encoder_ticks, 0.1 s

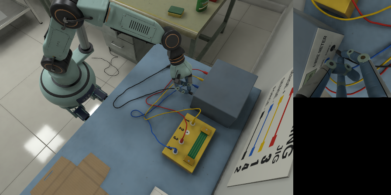R joints -29 18 87 143 -44 55, 593 214 54, 49 -10 -86, -86 5 -50, 16, tips 0 29 102, 9 0 145, -10 1 146. Torso joints 55. Base. Camera 723 -209 744, -33 37 -87, 81 58 -6
1719,2255,3042,3670,1550,2670,16,0,29,102,9,0,145,-10,1,146,55,0,0,2048

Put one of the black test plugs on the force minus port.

1720,2262,3034,3670,1549,2669,1,0,29,102,-1,0,140,0,0,141,55,0,0,2048
